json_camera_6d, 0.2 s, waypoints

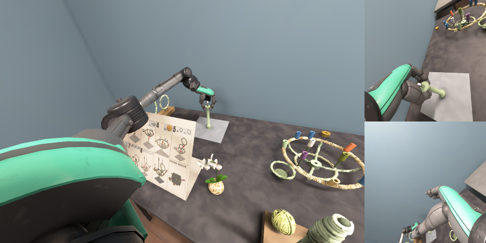R 425 -64 -45, -58 -43 69, 81 -40 43, 96, tips 15 -12 123, 21 106 124, 4 106 125, -13 107 122, -28 104 102. L 140 -74 712, 15 81 57, -98 21 -5, 13, tips 15 -31 125, 24 -59 125, 5 -60 125, -10 -43 56, -22 -42 51. Base. Head 48 28. Camera 522, -15 -80 -57
{"right": {"position": [0.425, -0.064, -0.045], "rotation": [-0.088, -0.809, -0.581, 0.811, -0.396, 0.430], "gripper": 0.096, "thumb": [0.015, -0.012, 0.123], "index": [0.021, 0.106, 0.124], "middle": [0.004, 0.106, 0.125], "ring": [-0.013, 0.107, 0.122], "little": [-0.028, 0.104, 0.102]}, "left": {"position": [0.140, -0.074, 0.712], "rotation": [0.163, 0.545, -0.822, -0.976, 0.213, -0.052], "gripper": 0.013, "thumb": [0.015, -0.031, 0.125], "index": [0.024, -0.059, 0.125], "middle": [0.005, -0.060, 0.125], "ring": [-0.010, -0.043, 0.056], "little": [-0.022, -0.042, 0.051]}, "base": [0.000, 0.000, 0.000], "head": [0.843, 0.481]}

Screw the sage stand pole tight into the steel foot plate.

{"right": {"position": [0.424, -0.064, -0.046], "rotation": [-0.088, -0.809, -0.581, 0.811, -0.397, 0.429], "gripper": 0.096, "thumb": [0.015, -0.012, 0.123], "index": [0.021, 0.106, 0.124], "middle": [0.004, 0.106, 0.125], "ring": [-0.013, 0.107, 0.122], "little": [-0.028, 0.104, 0.102]}, "left": {"position": [0.140, -0.074, 0.711], "rotation": [0.523, 0.420, -0.742, -0.839, 0.407, -0.361], "gripper": 0.022, "thumb": [0.015, -0.025, 0.124], "index": [0.024, -0.068, 0.125], "middle": [0.005, -0.068, 0.125], "ring": [-0.010, -0.041, 0.058], "little": [-0.022, -0.041, 0.053]}, "base": [0.000, 0.000, 0.000], "head": [0.842, 0.480]}
